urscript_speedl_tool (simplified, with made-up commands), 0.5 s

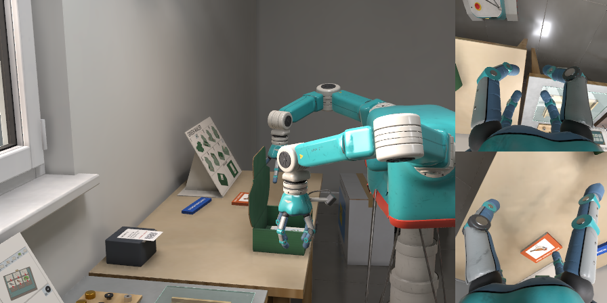R 184 536 2015, -1 100 -1, -97 0 26, 122, tips 0 -67 123, 92 0 112, 0 68 123, -96 0 109. L 164 520 1340, 1 100 0, 67 -1 -74, 54, tips 0 33 123, 33 0 123, 0 -34 123, -33 0 123. Base. Camera 1410, 0 21 98, 100 1 0

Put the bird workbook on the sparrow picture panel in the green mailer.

right: speedl(in_tool([-0.151, 0.233, 0.031, 0.00, -0.01, 0.02]), a=5)
right: rq_move(10)
right: set_thumb([0.000, 0.000, 0.000])
right: set_index([0.000, 0.000, 0.000])
right: set_middle([0.000, 0.000, 0.000])
right: set_ring([0.000, 0.000, 0.000])
left: speedl(in_tool([0.000, 0.000, 0.000, 0.00, 0.00, 0.00]), a=5)
left: rq_move(147)
left: set_thumb([0.000, 0.000, 0.000])
left: set_index([0.000, 0.000, 0.000])
left: set_middle([0.000, 0.000, 0.000])
left: set_ring([0.000, 0.000, 0.000])
set_base([0.000, 0.000, 0.000])
